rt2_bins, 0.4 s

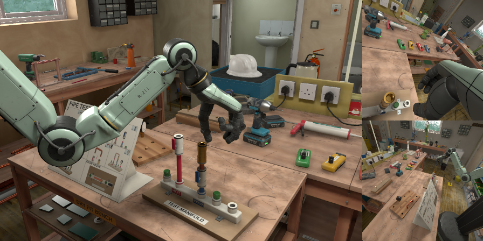R 461 -485 1150, -1 6 -100, 54 -84 -6, 35, tips 20 29 148, 30 84 150, 8 84 150, -14 49 80. Base. Camera -325 -675 1516, 87 33 -37, 35 -94 -2

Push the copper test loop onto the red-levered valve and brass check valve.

0 182 176 126 131 130 143 176 128 128 128 128 128 128 128 128 128 128 128 128 128 128 128
